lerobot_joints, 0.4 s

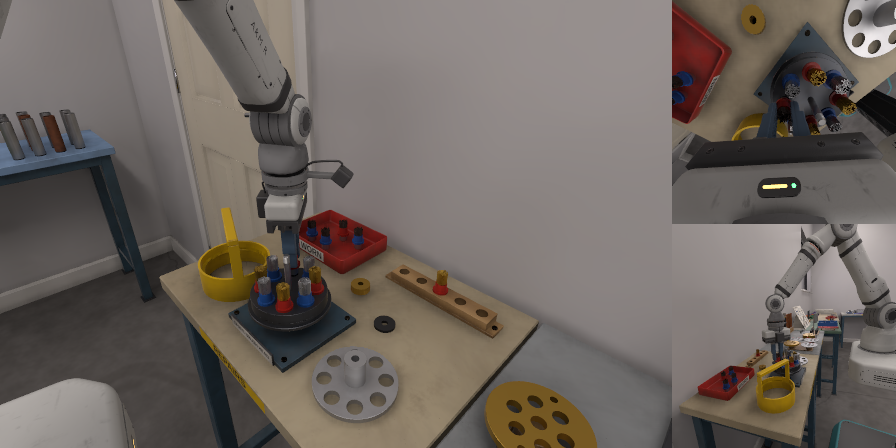R joints -37 28 113 0 39 72, 446 290 902, 0 0 -100, -58 -82 0, 19. Torso joints 486. Base. Camera 227 -193 1243, 47 74 -47, 84 -54 -1
{"j1.pos": -37.0, "j2.pos": 28.2, "j3.pos": 113.1, "j4.pos": -0.2, "j5.pos": 38.7, "j6.pos": 72.4, "grip.pos": 17, "t1.pos": 486.3, "forward.pos": 0.0, "left.pos": 0.0, "turn_left.pos": 0.0}

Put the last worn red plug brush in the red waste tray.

{"j1.pos": -36.2, "j2.pos": 29.5, "j3.pos": 103.5, "j4.pos": 0.1, "j5.pos": 46.9, "j6.pos": 71.4, "grip.pos": 11, "t1.pos": 486.2, "forward.pos": -0.1, "left.pos": 0.0, "turn_left.pos": 0.0}
